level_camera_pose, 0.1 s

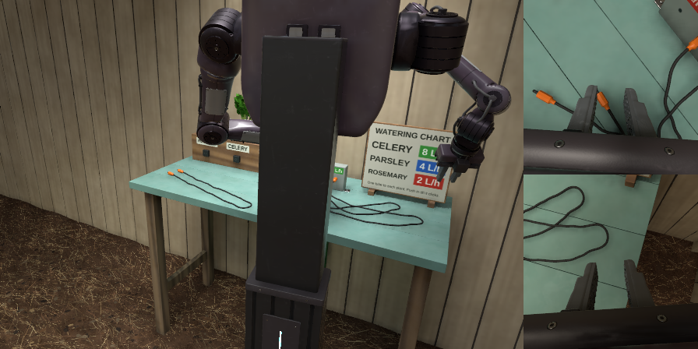R 563 374 1032, 6 85 52, 99 0 -12, 28. L 164 443 1254, -18 85 49, 93 -1 37, 28. Base. Camera 1394, 1 35 94, 100 -3 0
R641594508506585552599500488028 L541611563482585549593499537028 B500500500

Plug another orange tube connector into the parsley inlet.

L542614562475586545587500549028
